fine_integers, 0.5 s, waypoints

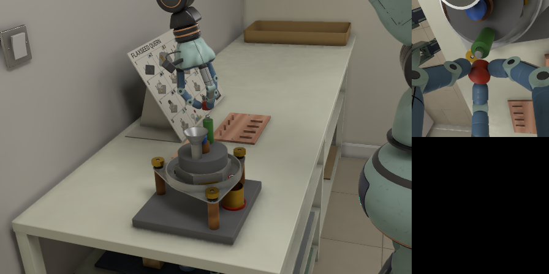R 464 44 258, -23 1 -97, 69 -71 -17, 20, tips 0 -20 146, 15 9 145, -15 9 145. Base. Camera 88 1029 647, 33 -85 -41, -94 -34 -5
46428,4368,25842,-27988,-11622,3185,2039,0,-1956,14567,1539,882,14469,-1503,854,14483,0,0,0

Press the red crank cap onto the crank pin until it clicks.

46226,5679,25254,-28014,-11498,3247,585,0,-1577,14430,1244,705,14365,-1128,600,14366,5,-7,0
